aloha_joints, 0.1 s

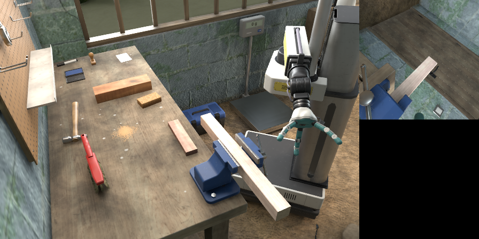R joints -98 9 15 11 -30 -13, -72 667 974, -22 84 -49, -14 47 87, 142, tips 0 -108 127, 93 54 130, -93 54 130. Torso joints 615. Camera -3 1488 1688, 35 -71 -61, -92 -40 -7
[-1.718, 0.009, 0.015, 0.188, -0.521, -0.233, 1.00, 0.000, -0.108, 0.127, 0.093, 0.054, 0.130, -0.093, 0.054, 0.130, 0.615]

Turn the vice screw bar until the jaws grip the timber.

[-1.718, 0.008, 0.015, 0.189, -0.521, -0.234, 1.00, 0.000, -0.109, 0.127, 0.095, 0.055, 0.128, -0.095, 0.055, 0.128, 0.586]
